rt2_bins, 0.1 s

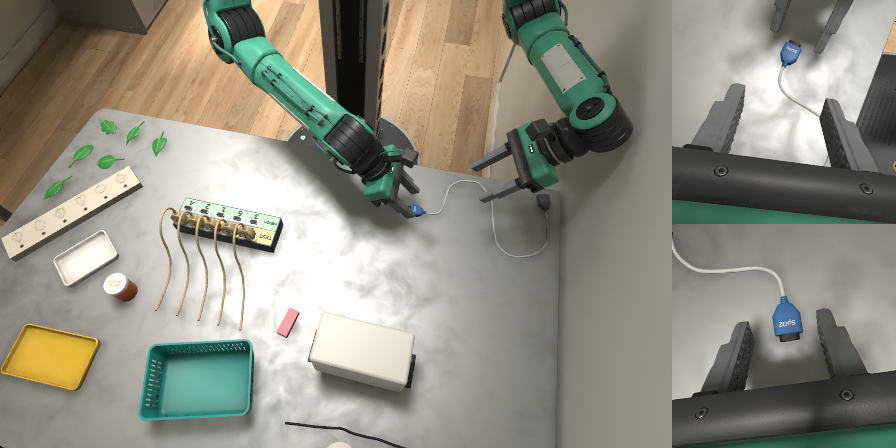R 468 261 40, 0 61 -79, 100 1 0, 50. L 446 385 125, 21 -67 -71, -95 -30 0, 60. Base. Camera 937 255 810, -44 -15 -89, -25 97 -4

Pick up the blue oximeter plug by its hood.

0 128 129 124 128 128 128 139 128 128 128 128 128 128 116 128 128 128
